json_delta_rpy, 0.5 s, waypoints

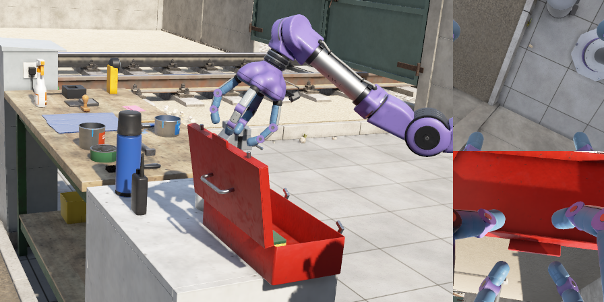R 857 -405 332, 46 12 -88, 20 95 23, 83, tips 0 -51 179, 51 0 179, 0 51 179, -51 0 179. L 344 362 445, 28 -3 -96, 7 -100 5, 195, tips 0 110 179, 110 0 179, 0 -110 179, -110 0 179. Camera 900 1217 733, -2 -96 -27, -100 0 7

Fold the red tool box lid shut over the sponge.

{"right": {"position": {"x": 25.9, "y": 11.9, "z": -8.4}, "rotation": {"roll": 0.0, "pitch": -0.2, "yaw": -0.1}, "index": {"index_x": -0.1, "index_y": 0.0, "index_z": -0.7}, "middle": {"middle_x": 0.6, "middle_y": -0.4, "middle_z": -0.3}, "ring": {"ring_x": 0.1, "ring_y": 0.0, "ring_z": -0.7}}, "left": {"position": {"x": -0.2, "y": 0.0, "z": 0.1}}}
